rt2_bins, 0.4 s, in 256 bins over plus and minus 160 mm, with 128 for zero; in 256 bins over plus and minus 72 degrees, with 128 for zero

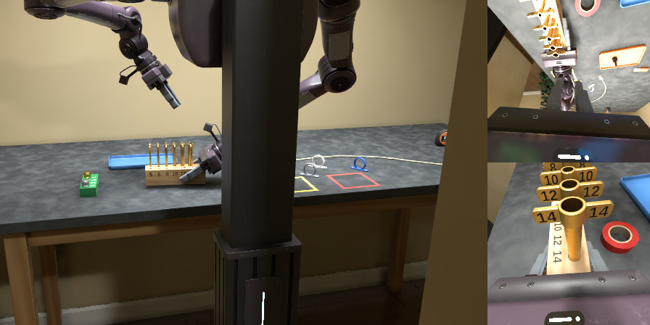R 422 67 30, 8 84 -53, 100 -10 0, 50. L 479 80 243, -20 -55 -81, 94 -34 0, 19. Base. Camera -1028 300 543, 91 -27 -31, -27 -96 2

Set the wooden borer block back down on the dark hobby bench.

0 128 129 120 128 128 128 81 128 128 128 128 128 128 211 128 128 128
